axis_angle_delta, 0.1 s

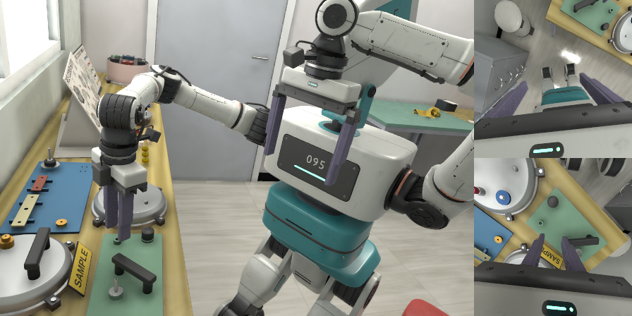R 524 -221 888, -1 -1 -100, 2 100 -1, 41. L 303 36 1103, 0 0 -100, 0 -100 0, 128. Base. Camera 839 306 1360, -72 -56 -42, -66 73 16

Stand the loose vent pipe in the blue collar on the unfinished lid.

right position: 2.4 3.8 -0.3; rotation: 0.01 -0.05 1.00 9.0
left position: 0.0 0.0 0.0; rotation: -0.74 0.67 -0.02 0.1
base: 0.0 0.0 0.0
